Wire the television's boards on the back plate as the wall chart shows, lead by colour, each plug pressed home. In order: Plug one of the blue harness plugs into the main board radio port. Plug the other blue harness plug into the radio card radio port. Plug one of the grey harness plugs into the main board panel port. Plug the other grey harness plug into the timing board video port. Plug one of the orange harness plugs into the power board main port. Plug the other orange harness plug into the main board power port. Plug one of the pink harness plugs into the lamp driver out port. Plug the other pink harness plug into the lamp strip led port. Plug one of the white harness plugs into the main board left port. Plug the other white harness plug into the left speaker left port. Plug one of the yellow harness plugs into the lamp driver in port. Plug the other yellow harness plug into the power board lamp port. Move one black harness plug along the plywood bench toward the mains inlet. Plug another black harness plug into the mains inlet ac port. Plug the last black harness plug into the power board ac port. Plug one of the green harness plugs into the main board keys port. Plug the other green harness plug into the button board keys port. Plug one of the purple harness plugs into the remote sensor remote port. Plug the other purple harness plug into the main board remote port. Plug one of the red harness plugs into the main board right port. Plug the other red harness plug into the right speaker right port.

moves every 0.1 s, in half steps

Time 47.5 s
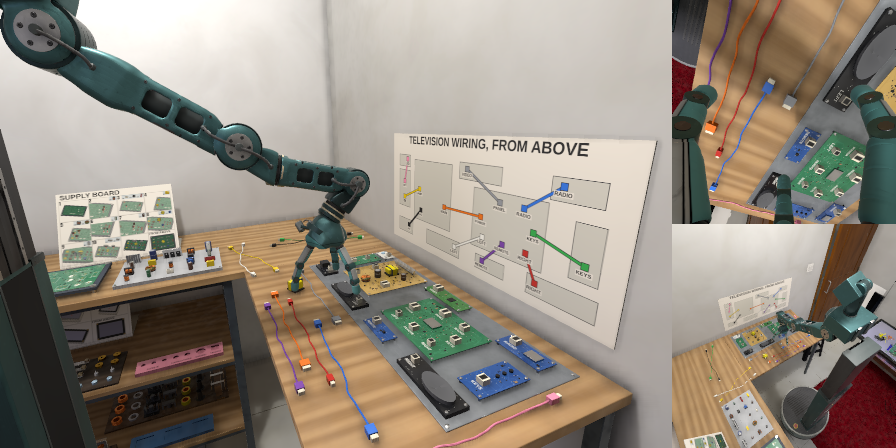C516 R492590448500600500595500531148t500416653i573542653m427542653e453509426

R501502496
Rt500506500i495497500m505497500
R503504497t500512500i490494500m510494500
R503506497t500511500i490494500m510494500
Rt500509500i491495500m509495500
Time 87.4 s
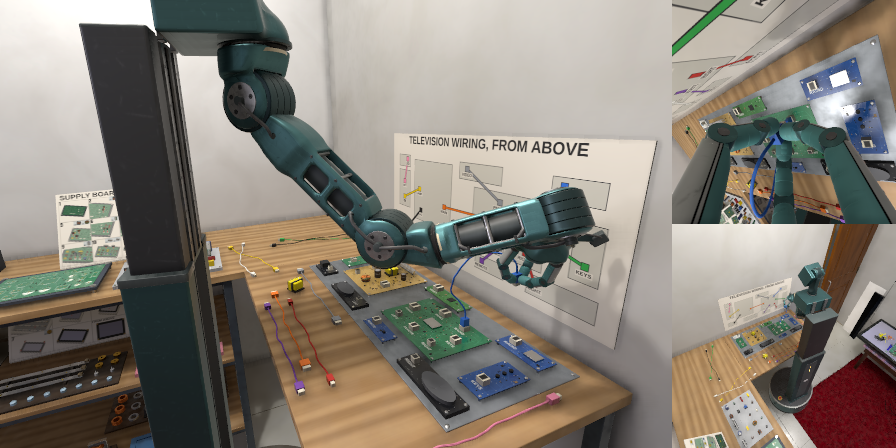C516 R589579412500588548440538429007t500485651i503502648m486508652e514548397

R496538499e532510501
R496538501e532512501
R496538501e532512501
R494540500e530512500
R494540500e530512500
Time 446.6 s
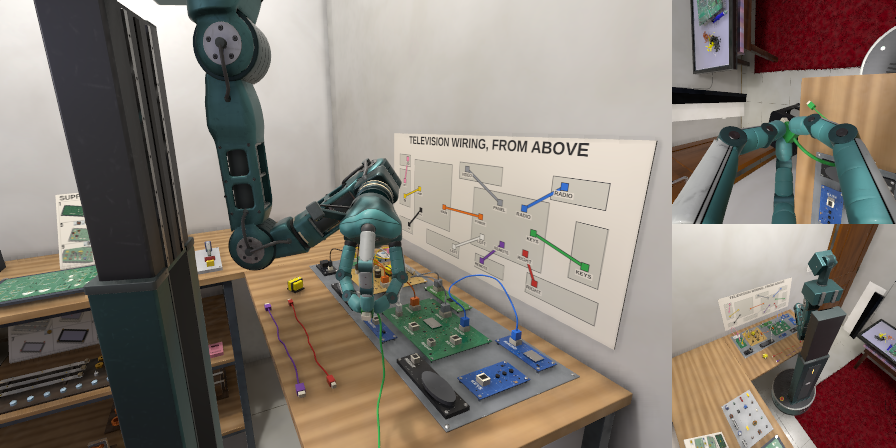C516 R510562363489581443516558579008t500493651i513508651m487507651e453554414

R559580549555480495500
R562568559558476498500
R564552564558470498500
R565540566557468495500
R568532572557464495500
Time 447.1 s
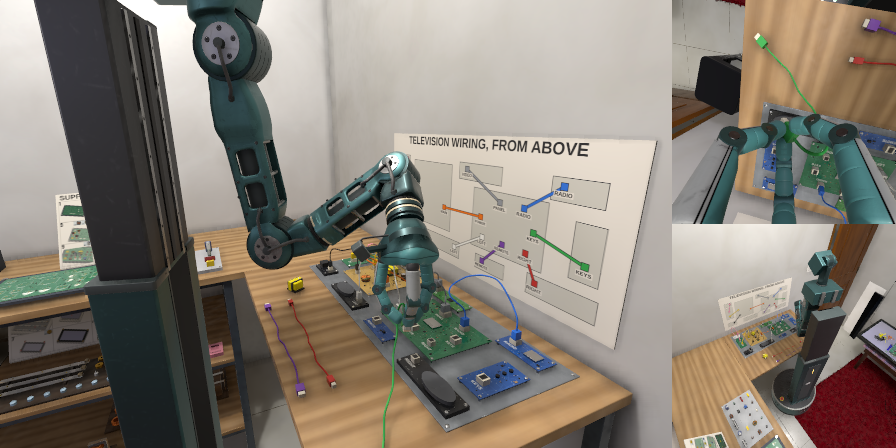C516 R527577381499599487495512599008t500493651i513508651m487507651e462553413

R571530575555462497500
R574530576553462496500
R577536575552464498500
R578548571550468503500
R575558568549474507500
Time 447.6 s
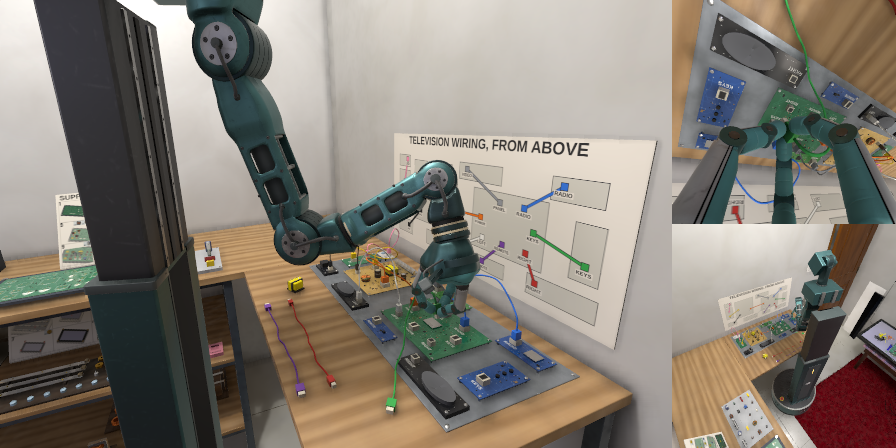C516 R547587402494595532465468588008t500493651i513508651m487507651e476550410

R567564563547484511500
R558566555544492514500
R543560546535498515500
R532546535528502510500
R518536521516504504500
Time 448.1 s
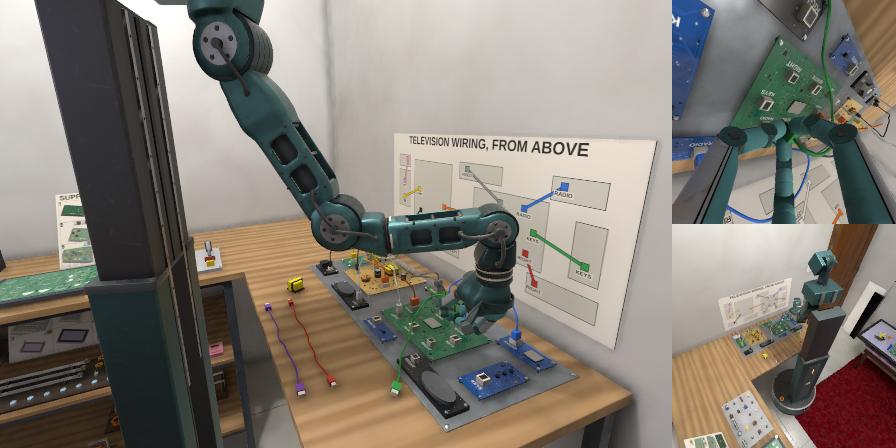C516 R560601415481578560467437570008t500493651i513508651m487507651e493542406

R506532507
R497530501
R498526499
R501514498499500496500
hold
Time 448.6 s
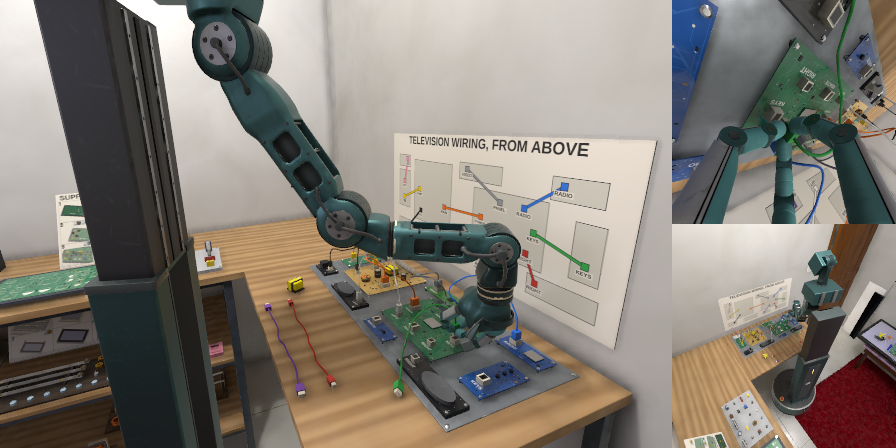C516 R561608416481577561468436570008t500493651i513508651m487507651e496540405

hold
hold
R503488497
hold
hold
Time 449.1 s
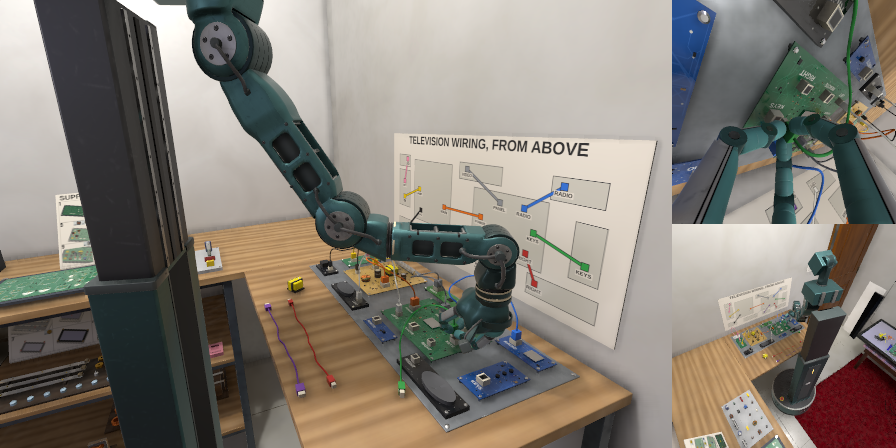C516 R560609416481577561468436570008t500493651i513508651m487507651e495541405

R510486495
R511486493
hold
hold
hold
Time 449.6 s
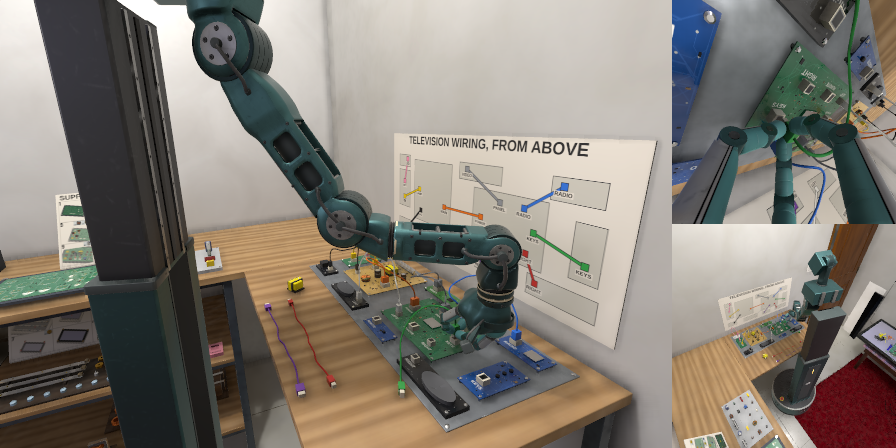C516 R560609415481577561468436570008t500493651i513508651m487507651e496540405

R506488500494502493500
R508488503490506492500
R509490503490506492500
R509490503492504493500
hold
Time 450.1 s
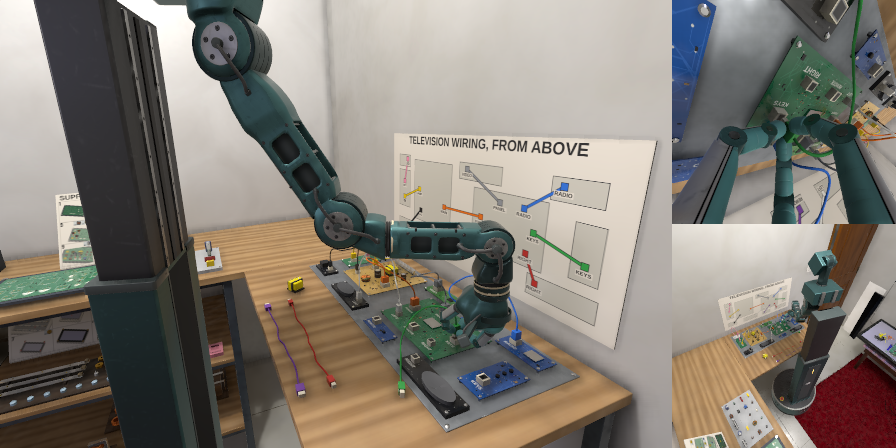C516 R561609416484581557469441575008t500493651i513508651m487507651e495541407

hold
hold
R505492498500502494500
R504496499
R504496499
